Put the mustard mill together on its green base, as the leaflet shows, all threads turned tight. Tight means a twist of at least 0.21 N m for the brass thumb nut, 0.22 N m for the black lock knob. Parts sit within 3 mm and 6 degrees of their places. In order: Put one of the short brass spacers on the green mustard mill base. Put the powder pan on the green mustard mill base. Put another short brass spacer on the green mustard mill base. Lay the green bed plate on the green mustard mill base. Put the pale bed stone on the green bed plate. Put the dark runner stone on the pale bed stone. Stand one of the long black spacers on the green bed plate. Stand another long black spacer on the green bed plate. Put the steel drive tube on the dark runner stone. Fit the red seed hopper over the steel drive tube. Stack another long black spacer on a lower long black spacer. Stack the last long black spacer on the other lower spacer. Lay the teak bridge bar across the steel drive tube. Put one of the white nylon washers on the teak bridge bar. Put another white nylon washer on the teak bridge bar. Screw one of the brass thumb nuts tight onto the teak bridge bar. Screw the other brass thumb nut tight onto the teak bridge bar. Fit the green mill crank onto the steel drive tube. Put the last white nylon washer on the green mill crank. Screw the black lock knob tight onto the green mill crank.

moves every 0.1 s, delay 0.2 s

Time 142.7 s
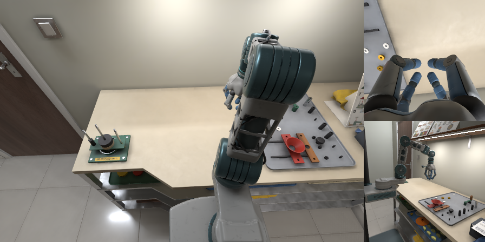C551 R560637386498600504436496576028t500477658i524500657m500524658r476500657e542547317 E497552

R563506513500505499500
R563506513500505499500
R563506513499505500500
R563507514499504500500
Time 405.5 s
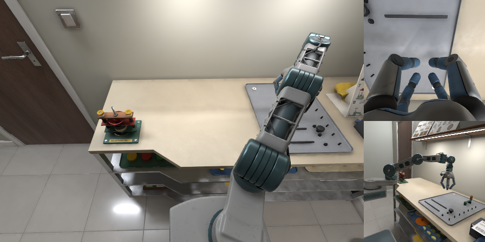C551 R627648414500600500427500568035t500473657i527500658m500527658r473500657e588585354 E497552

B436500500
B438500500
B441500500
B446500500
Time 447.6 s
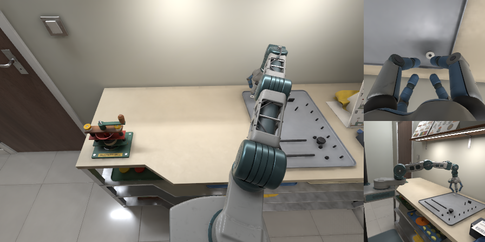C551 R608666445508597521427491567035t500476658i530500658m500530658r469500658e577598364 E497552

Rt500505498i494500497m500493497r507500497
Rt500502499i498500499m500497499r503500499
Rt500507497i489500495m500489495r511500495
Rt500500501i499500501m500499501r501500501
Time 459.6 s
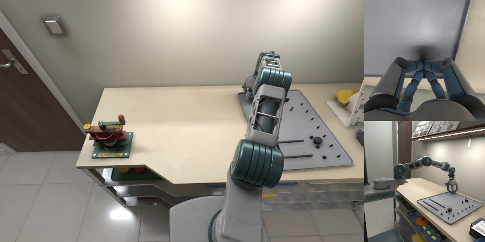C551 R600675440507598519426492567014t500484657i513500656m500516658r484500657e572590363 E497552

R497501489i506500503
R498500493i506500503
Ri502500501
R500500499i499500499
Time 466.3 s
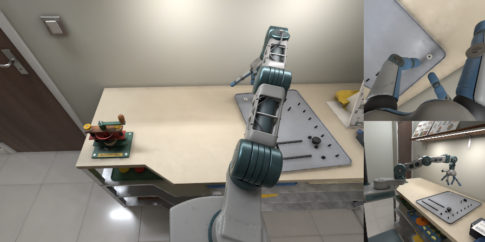C551 R595650431500600500488500599032t500474657i624500638m500525657r376500638e572590363 E497552

R499513504501483499500
R498513504500484499500
R498512503500484499500
R499513504501484499500
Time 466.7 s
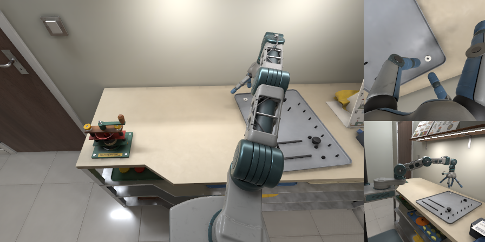C551 R595656433501600501464499593032t500474657i624500638m500525657r376500638e571591364 E497552

R499513504501484499500
R499514504500484499500
R499515504500484499500
R498516505501487499500
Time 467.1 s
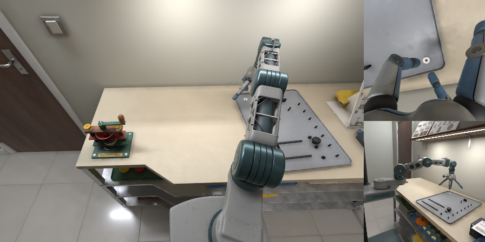C551 R594661435502600502442499582032t500474657i624500638m500525657r376500638e571593365 E497552

R498516505501491499500
R499510503500496500500
R500504501500499500500
hold
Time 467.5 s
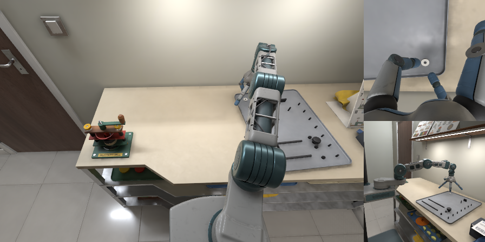C551 R594668436503600503427500569032t500474657i624500638m500525657r376500638e571597366 E497552

hold
R500507501
R500514500
R499516500
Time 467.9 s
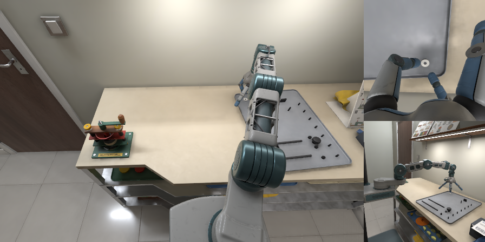C551 R594669437503600503427500568032t500474657i624500638m500525657r376500638e571598366 E497552

R499513500
R500507500
hold
hold
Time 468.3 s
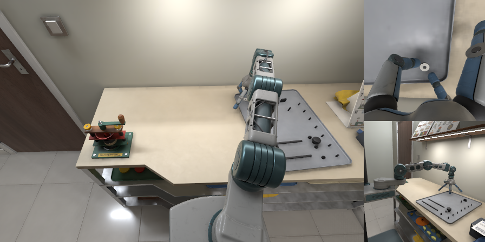C551 R594675437503600503427500568032t500474657i624500638m500525657r376500638e571600366 E497552

Rt500504500m500496500
hold
Rt500504500m500496500
Rt500504500m500496500
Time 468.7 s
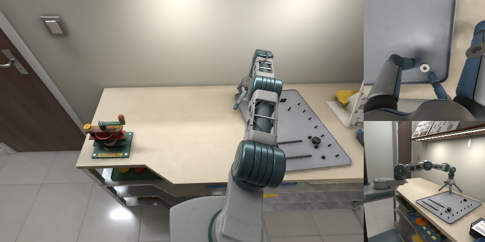C551 R594676437503600503427500568028t500476657i624500638m500524657r376500638e571600366 E497552

Rt500504500m500496500
Rt500504500m500496500
Rt500504500m500496500
Rt500504500m500496500
Rt500504500m500496500
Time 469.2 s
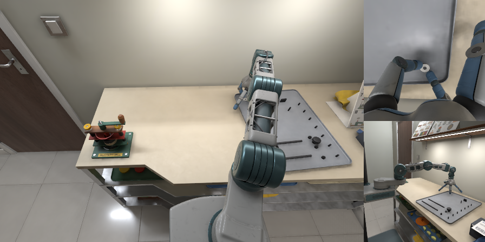C551 R594676437503600503427500568017t500482657i624500638m500518657r376500638e571600366 E497552

Rt500504500m500496500
Rt500505500m500495500
Rt500505500m500495500
Rt500505500m500495500
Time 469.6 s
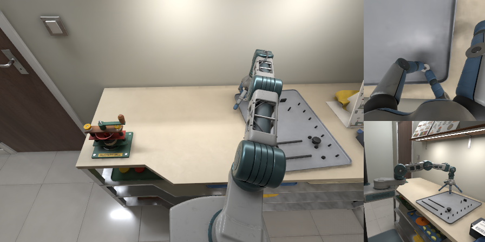C551 R594676437503600503427500568009t500487657i624500638m500514658r376500638e571600366 E497552

Rt500501500m500499500
Rt500503498i499500501m500495497r501500501
Rt500506496i494500505m500490494r507500506
Rt500508495i493500506m500489493
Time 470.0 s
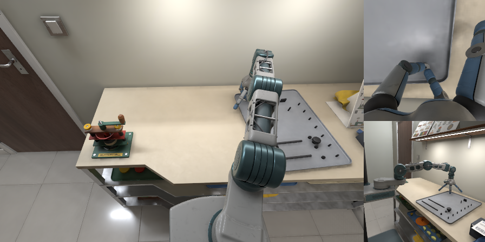C551 R594675437503600503427500568003t500490658i624500638m500512658r376500638e571600367 E497552

Ri493500505r507500505
Ri493500505r507500505
Ri493500505r507500505
Rt500507496i493500505r507500505
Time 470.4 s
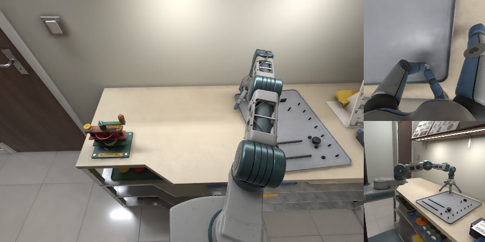C551 R594675437503600503427500568003t500490657i616500644m500512657r384500644e571600367 E497552

Ri493500505r507500505
R499498500i493500504r507500504
R500494500i493500504r507500504
R500491500i492500504r508500504
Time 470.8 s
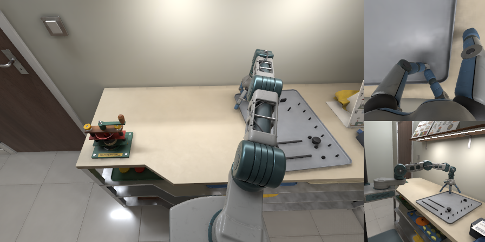C551 R594675437503600503427500568003t500490657i608500650m500512657r392500650e571600366 E497552

R500490500r507500504
R500490500i494500503
R500491500
hold
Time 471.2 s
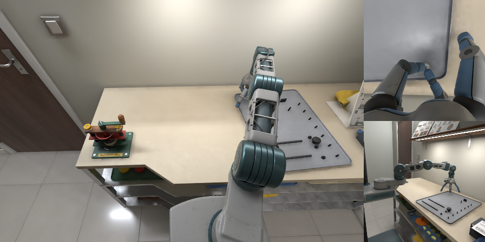C551 R594672437503600503427500568003t500490657i600500654m500512657r401500655e571599366 E497552

hold
hold
R496489498
R490479496
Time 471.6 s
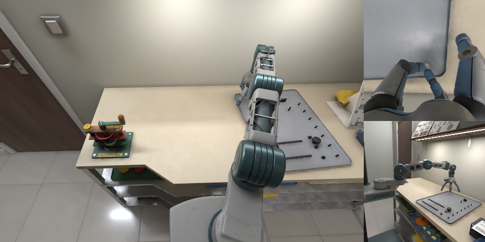C551 R594670437503600503427500568003t500490657i597500656m500512657r402500656e571598366 E497552

R478473490
R467474485
R458476481
R454478480499500501500
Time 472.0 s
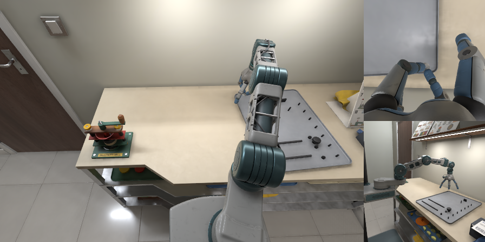C551 R587661434503600503427500568003t500490657i597500656m500512657r402500656e568588364 E497552

R453480479
R453481479
R452481479
R452481479
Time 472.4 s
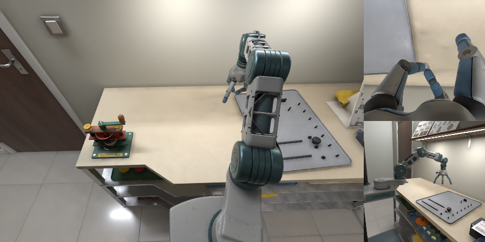C551 R568652425502600504427499568003t500490657i597500656m500512657r402500656e558570355 E497552

R453481479
R453481479
R453481479498500501500
R452482480
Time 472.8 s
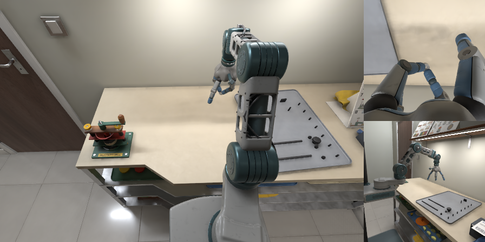C551 R547644416502600504427499568003t500490657i597500656m500512657r402500656e548560346 E497552

R452483480
R452483479
R453484479
R452485479
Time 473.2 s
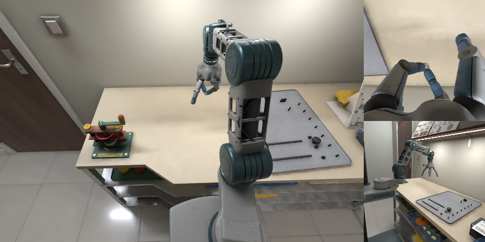C551 R527636407502600502427500568003t500490657i597500656m500512657r402500656e539554337 E497552

R452486479
R451486479
R451487479499500501500
R451488479
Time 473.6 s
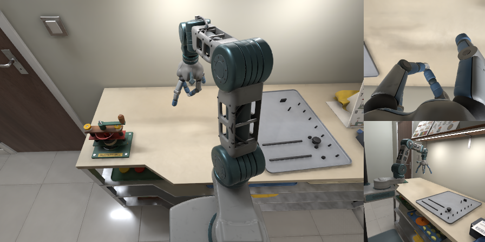C551 R506630398502600502427500568003t500490657i597500656m500512657r402500656e530551330 E497552

R451488479
R451489478
R451491478
R451491479
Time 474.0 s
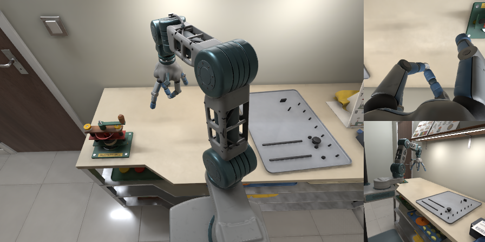C551 R484624388501600502427500568003t500490657i597500656m500512657r402500656e521550326 E497552

R450492479499499501500
R450492478
R451493478
R451493478
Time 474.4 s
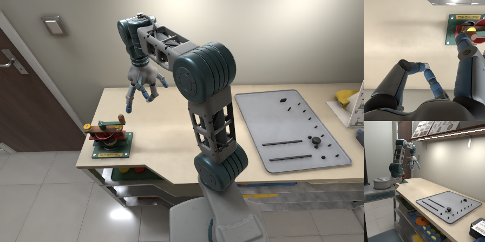C551 R463620379501600501427500568003t500490657i597500656m500512657r402500656e511551324 E497552

R450493478
R450493479
R450497479
R452502479
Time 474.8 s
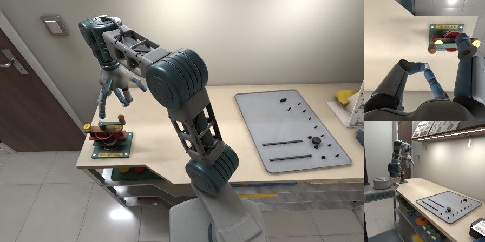C551 R441617369501600501426500568003t500490657i597500656m500512657r402500656e498553322 E497552

R458509481
R466516485500500501500
R478521491
R490521496
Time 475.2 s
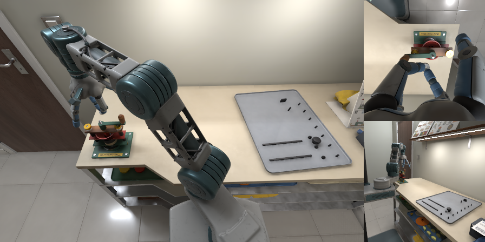C551 R422620361501600500427500568003t500490657i597500656m500512657r402500656e482559320 E497552

R497514499
hold
hold
hold
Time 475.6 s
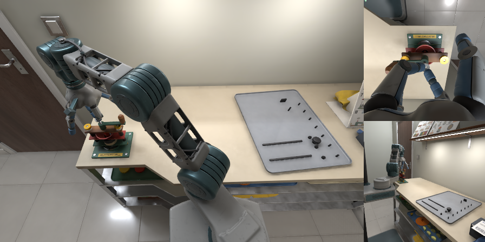C551 R417627359500600500427500568003t500490657i597500656m500512657r402500656e479561320 E497552

R500501501
R500503501
R500505501
R500505500
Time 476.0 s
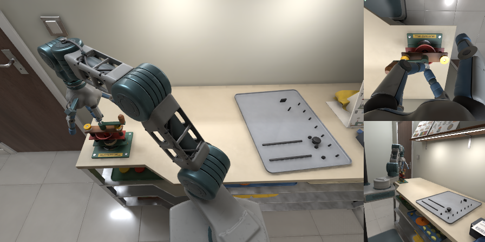C551 R417627359500600500427500568003t500490657i597500656m500512657r402500656e479561321 E497552

R500506500
R500506500
hold
hold
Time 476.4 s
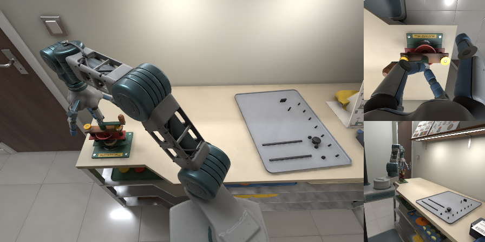C551 R417630359500600500427500568003t500490657i597500656m500512657r402500656e479561321 E497552

hold
Rt500506497i503500499m500490495r498500499
Rt500499499i512500494m500498498r488500493
Rt500491500i523500486m500507500r480500487
Rt500489500i519500487m500510500r484500490
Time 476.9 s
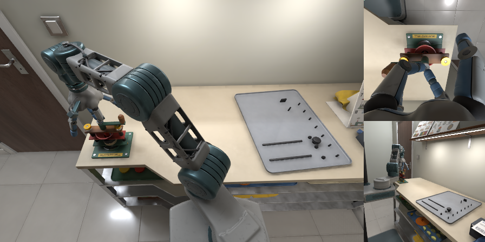C551 R417630359500600500427500568003t500490657i599500655m500512657r401500655e479562321 E497552

Rt500491501i515500488m500510501r486500490
Rr490500492
hold
hold
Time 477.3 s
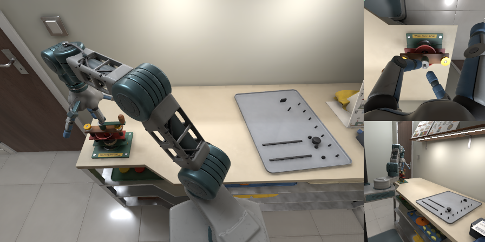C551 R417630359500600500427500568023t500479657i621500641m500520657r381500642e479562321 E497552

hold
hold
hold
Rt500499500
Rt500488504i495500504m500512504r505500504
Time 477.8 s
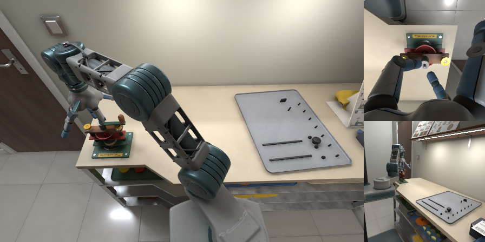C551 R417630359500600500427500568024t500478657i624500638m500522657r376500638e479562321 E497552

Rt500464507i486500511m500536507r515500511
Rt500447503i476500516m500555503r524500516
Rt500448496i475500515m500557496r525500514
Rt500463493m500540493r517500509
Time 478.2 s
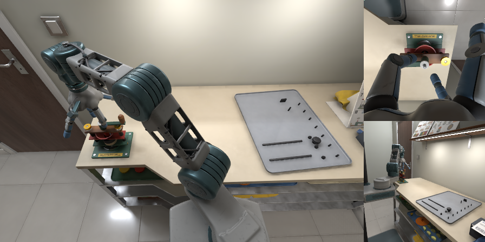C551 R417630359500600500427500568071t500453664i615500645m500544663r385500646e479562321 E497552

hold
Rt500493498
hold
hold
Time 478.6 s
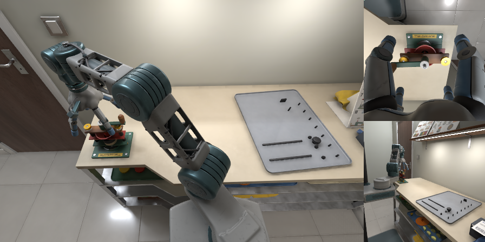C551 R417630359500600500427500568160t500407658i595500657m500592658r406500657e479562321 E497552

R500489500t500507500i492500500m500493500r508500500
R501477500t500512500i487500500m500488500r513500500
R504468501t500511500i488500500m500488500r512500500
R508465503t500511500i488500500m500489500r511500500
R517470507t500511500i488500500m500489500r512500500
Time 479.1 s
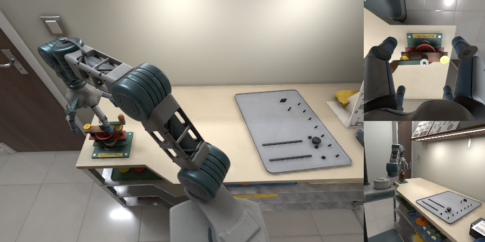C551 R418625359500600500426499568154t500414658i587500658m500586658r413500658e479561321 E497552

R527478512t500511500i488500500m500489500r511500500
R539488518t500510500i488500500m500489500r511500500
R547497521t500511500i488500500m500489500r511500500
R550505521t500510500i488500500m500489500r511500500
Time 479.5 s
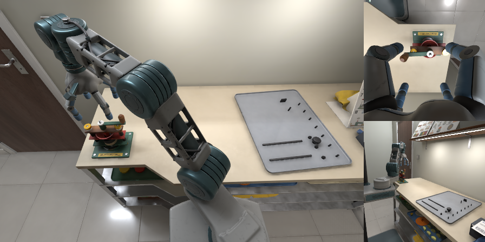C551 R424613362499600501426499568125t500428658i572500658m500573658r428500658e483559321 E497552

R550509521t500511500i488500500m500489500r511500500
R549511521t500511500i488500500m500489500r512500500
R549511521t500512500i488500500m500488500r512500500
R549512521t500512500i488500500m500488500r512500500
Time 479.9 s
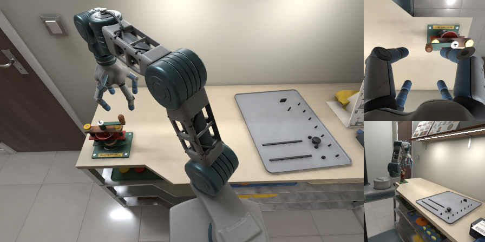C551 R445614371499600500426499568099t500442658i558500658m500560658r441500658e499553323 E497552

R549513521t500513500i488500500m500488500r512500500
R549514522t500513500i487500500m500487500r513500500
R549515521t500507500i488500500m500487500r513500500
R548516521t500506500i494500500m500494500r506500500
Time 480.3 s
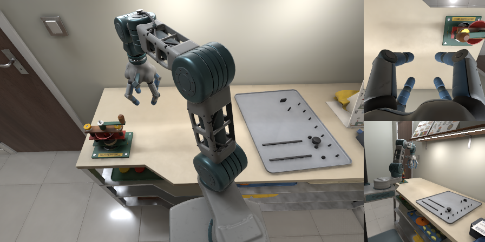C551 R466619381499600500426499568069t500457658i544500658m500546658r455500658e512551324 E497552

R548516520t500502499i499500499m500497499
R548517521t500506498i494500498m500494498r506500498
R547518521t500501500i498500500m500497500r503500500
R546519520r502500500
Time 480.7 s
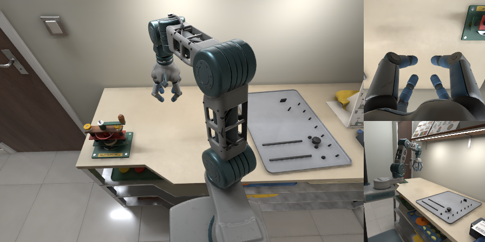C551 R487626390500600500426500568050t500466658i534500658m500535658r465500658e522550327 E497552

R547520520
R547521520
R546522520
R545522520
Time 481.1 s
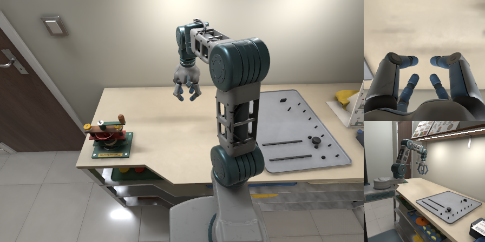C551 R507634399500600500426500568046t500468658i532500657m500532658r468500657e530552332 E497552

R545522520
R546523520
R545524519
R545524519
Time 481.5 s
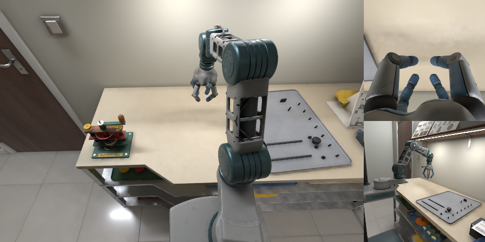C551 R527644407500600500426500568046t500468658i532500658m500532658r468500657e538556340 E497552

R545524519
R545524520
R544525520
R543524519
